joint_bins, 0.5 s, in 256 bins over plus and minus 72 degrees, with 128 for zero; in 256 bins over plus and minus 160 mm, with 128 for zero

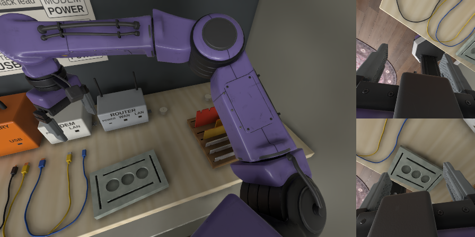R joints 128 19 67 79 -19 -109 63, 520 -61 223, 0 0 -100, 42 -91 0, 94. L joints 157 32 33 76 2 -120 60, 511 296 334, 0 0 -100, 0 -100 0, 94. Torso joints 699. Base. Head -42 46. Camera 110 -55 556, 52 -46 -72, -67 -74 0

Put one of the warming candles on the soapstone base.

123 143 125 129 117 131 113 157 128 128 128 128 128 128 128 255 128 128 128 128 128 128
